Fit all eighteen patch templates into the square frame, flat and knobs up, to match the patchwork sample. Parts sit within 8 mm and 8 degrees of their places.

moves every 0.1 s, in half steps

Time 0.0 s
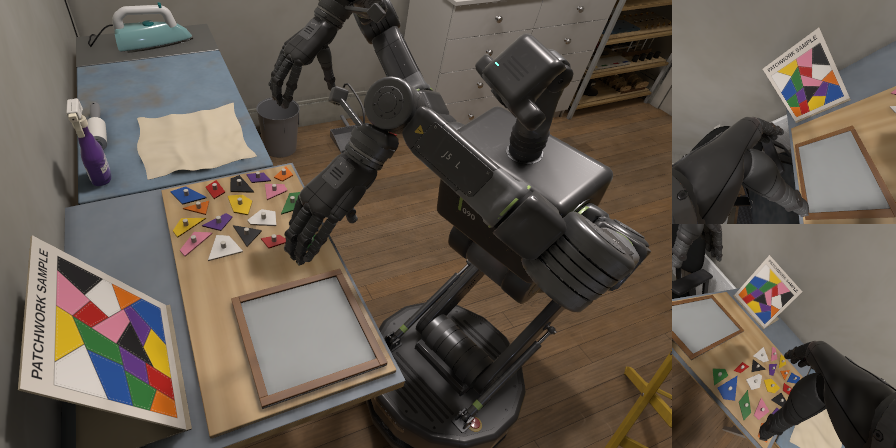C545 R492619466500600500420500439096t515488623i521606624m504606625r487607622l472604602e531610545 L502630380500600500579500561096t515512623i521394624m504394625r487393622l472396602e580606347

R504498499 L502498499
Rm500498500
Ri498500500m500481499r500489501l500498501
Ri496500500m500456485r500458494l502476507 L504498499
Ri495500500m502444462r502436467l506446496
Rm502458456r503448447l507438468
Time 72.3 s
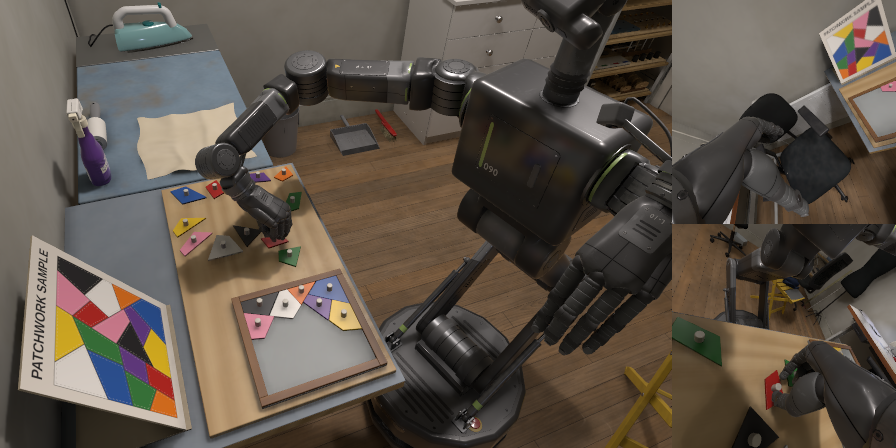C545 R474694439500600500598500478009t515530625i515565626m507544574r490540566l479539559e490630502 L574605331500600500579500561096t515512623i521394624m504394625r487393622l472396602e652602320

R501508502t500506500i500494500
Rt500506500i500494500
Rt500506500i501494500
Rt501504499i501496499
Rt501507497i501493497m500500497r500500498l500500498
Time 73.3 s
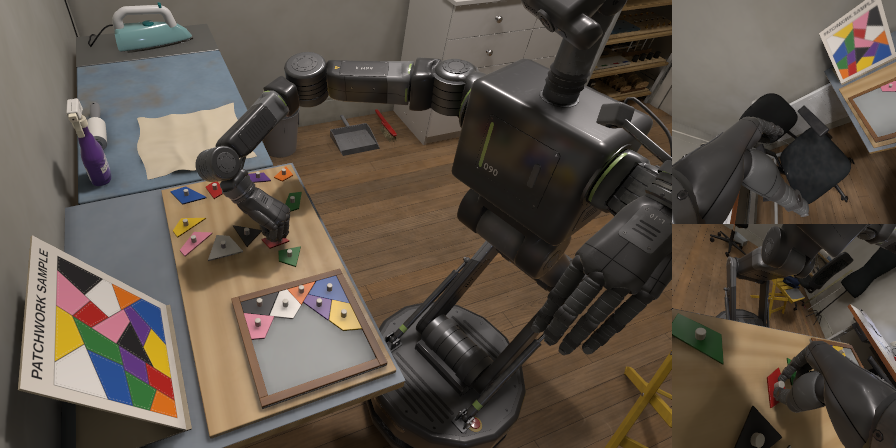C545 R474695439500600500598500478000t514536625i516559626m507544570r491540562l479539556e490631502 L574605331500600500579500561096t515512623i521394624m504394625r487393622l472396602e652602320

R502478499m500500497r499501498l500501498
R501468497500502500500
R502462493500510500500
R504464482500522500500e500482506
R505468465500540500500e501482510
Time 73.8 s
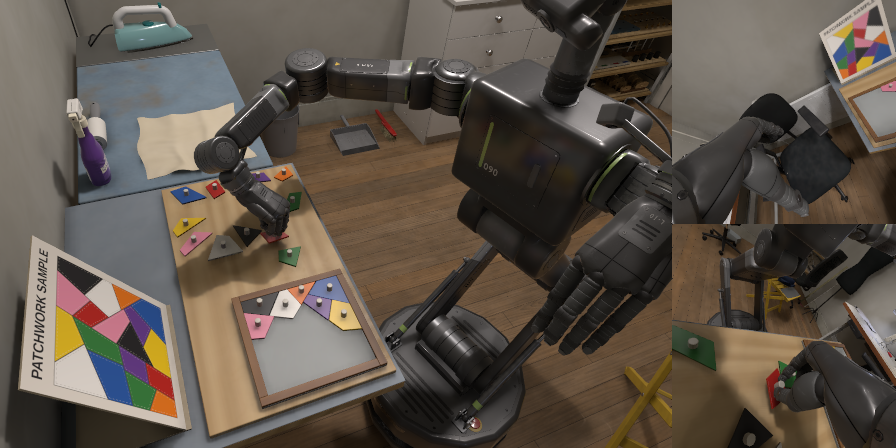C545 R474690438500600500597500474000t514537625i516559626m507544567r490541560l479541554e490628503 L574605331500600500579500561096t515512623i521394624m504394625r487393622l472396602e652602320

R508474449500558500500t502509498r500501499e503486514
R510482435500574500500e504494518
R511488428500582500500e504494518
R510494425498584501500e503492516
R510498425498586501500e501488508
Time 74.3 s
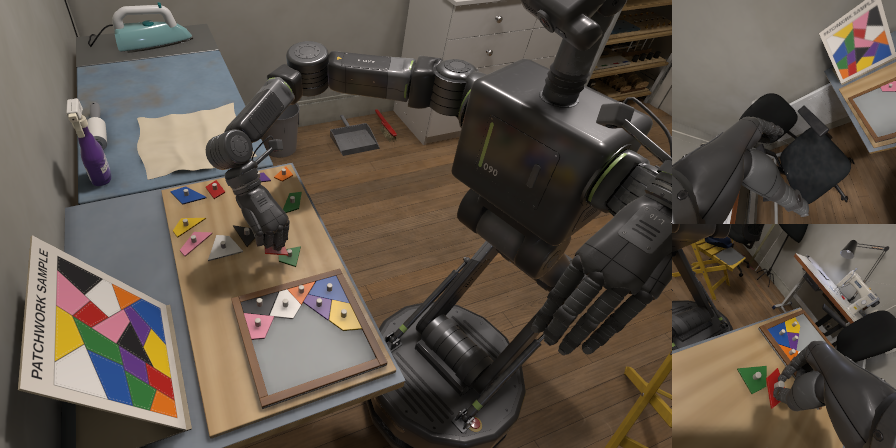C545 R476686422500600501566501424000t514537625i516559626m507544567r490542559l479541554e491626506 L574605331500600500579500561096t515512623i521394624m504394625r487393622l472396602e652602320

R509498423498586501500
R510498425500586500500
R509498429499580503500e496460476
R509498434499574503500e495452466
R509498440499568503500e495448453
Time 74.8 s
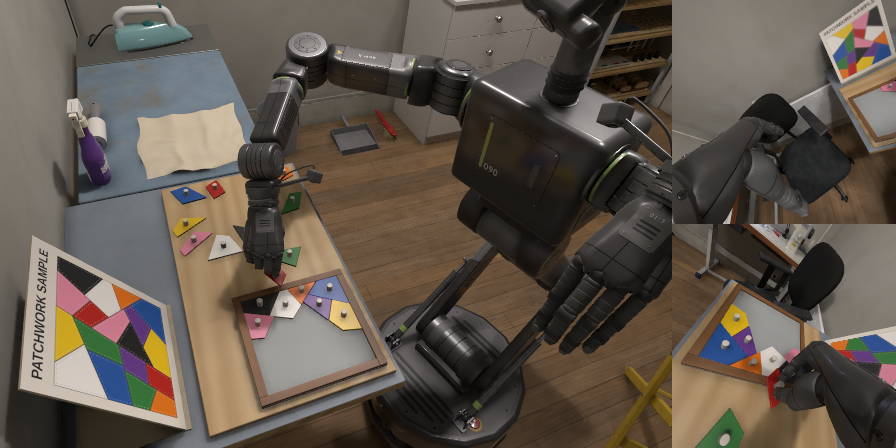C545 R478686407500600501511501401000t514537625i516559626m507544567r490542559l479541554e490618502 L574605331500600500579500561096t515512623i521394624m504394625r487393622l472396602e652602320

R511500441498568501500e494470451
R509496440498566501500e493496449
R510498435500574500500e491532436
R508500430500580500500
R508502430498582501500
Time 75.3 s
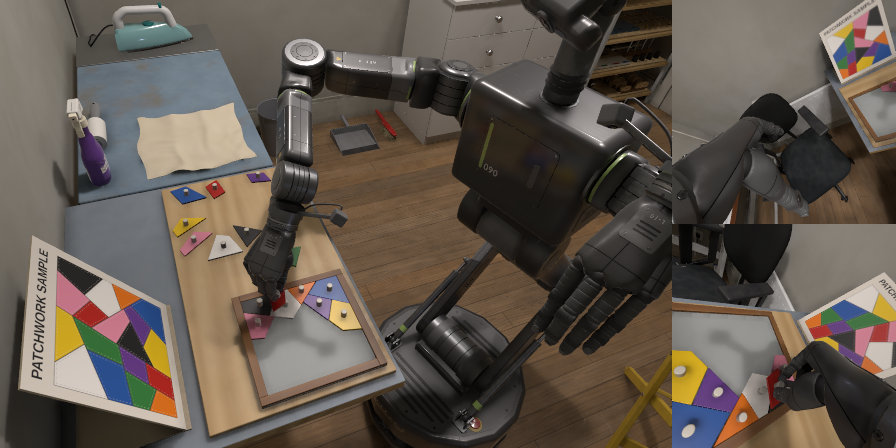C545 R480686392501600501456501410000t514537625i516559626m507544567r490542559l479541554e488619488 L574605331500600500579500561096t515512623i521394624m504394625r487393622l472396602e652602320

R506504432499576503500
R506508449499560503500
R505514465498542501500
R503518484498524501500
R503522497
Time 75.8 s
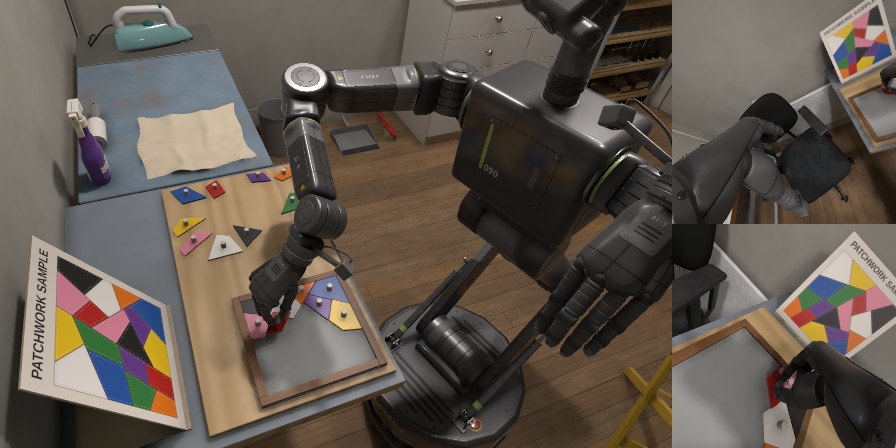C545 R482689378500600500418500443000t514537625i516559626m507544567r490542559l479541554e490622470 L574605331500600500579500561096t515512623i521394624m504394625r487393622l472396602e652602320

R501516504
R499508504
hold
Rt503509498i502490497
hold
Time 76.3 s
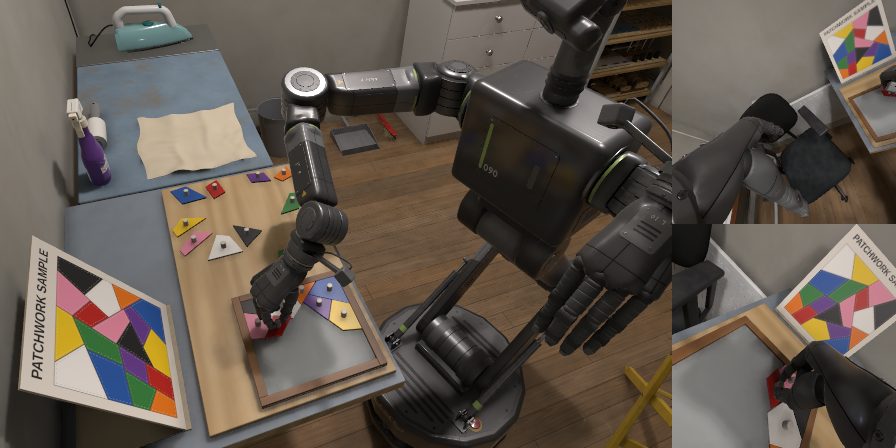C545 R482691379500600500417500444000t515537625i516559626m507544567r490542559l479541554e490624469 L574605331500600500579500561096t515512623i521394624m504394625r487393622l472396602e652602320

hold
hold
R499496504
hold
hold
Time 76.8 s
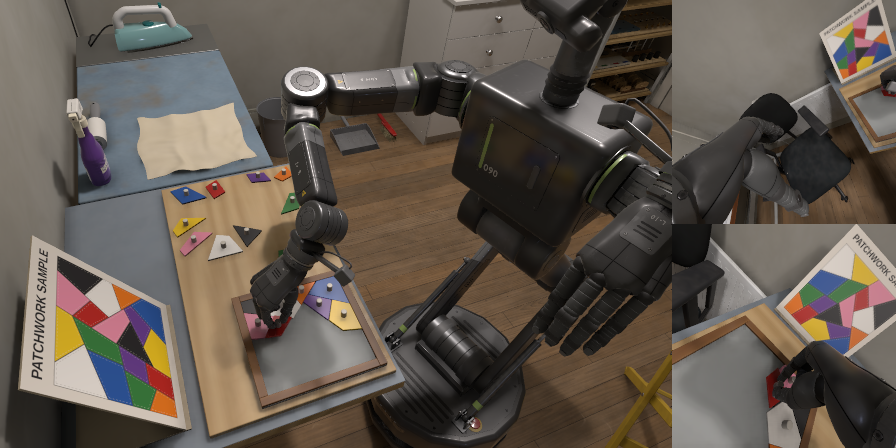C545 R482691379500600500417500444000t516536626i516559627m507544567r490542559l479541554e490624470 L574605331500600500579500561096t515512623i521394624m504394625r487393622l472396602e652602320

R501498504
hold
hold
R501504504500504500500
R502508506500506500500
R502512506500506500500e502500493
